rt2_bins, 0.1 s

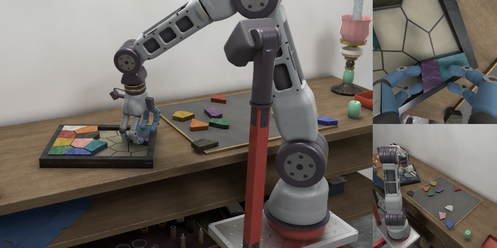R 669 304 30, 9 -14 -99, 56 -81 16, 47, tips 19 -32 130, 18 31 130, -18 31 130, -18 -32 131. Camera -587 785 620, 83 -41 -38, -44 -90 1

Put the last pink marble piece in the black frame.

0 128 129 130 128 128 128 141 128 125 132 128 131 132 128 131 132 128 125 132
